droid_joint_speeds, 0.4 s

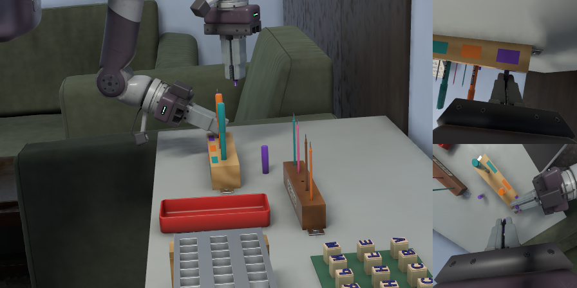R joints -24 51 21 72 -1 35 -23, 491 4 176, 1 0 -100, -74 67 -1, 8. L joints -23 67 56 71 1 -78 0, 461 23 68, 84 -34 -43, 38 93 0, 9. Torso joints 825. Base. Camera 165 -1286 466, 20 93 -31, 97 -23 -6

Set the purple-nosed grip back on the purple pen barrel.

[-0.15, -0.13, 0.09, 0.17, 0.01, -0.13, 0.16, 1.00, 0.00, 0.00, 0.00, 0.00, 0.00, 0.00, 0.00, 1.00, 0.000, 0.000, 0.000, 0.000]
